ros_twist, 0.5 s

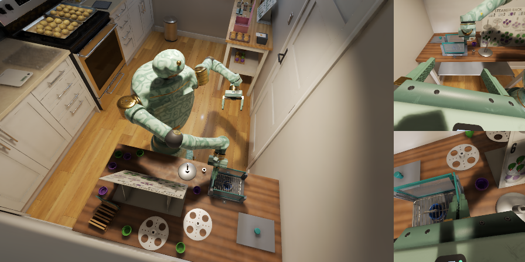R 581 -15 122, 47 -53 -70, -75 -66 0, 3. L 313 336 259, 66 -66 -35, -75 -61 -27, 110. Base. Camera 776 -383 1164, -41 38 -83, 60 80 7

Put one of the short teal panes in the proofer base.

right_twist: {linear: {x: 0.001, y: 0.001, z: -0.017}, angular: {x: 0.00, y: 0.00, z: 0.00}}
right_gripper: {position: 0.000}
left_twist: {linear: {x: 0.000, y: 0.000, z: 0.000}, angular: {x: 0.00, y: 0.00, z: 0.00}}
left_gripper: {position: 0.110}
cmd_vel: {linear: {x: 0.000, y: 0.000}, angular: {z: 0.000}}
